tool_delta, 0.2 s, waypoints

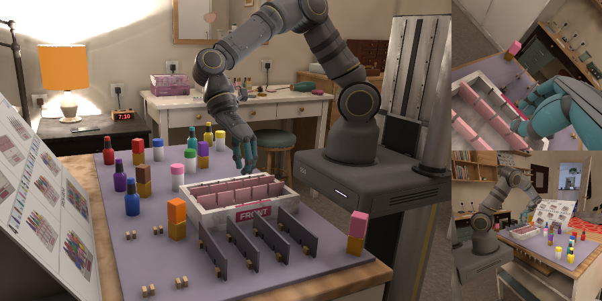R 41 262 683, 6 100 3, 48 -1 -88, 20, tips 13 23 105, 17 55 106, 4 56 105. Base. Camera 377, 1 32 95, 100 -2 0

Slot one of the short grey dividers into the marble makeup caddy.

R500501500500500500501t500500500i500500500m500499500 B497486500
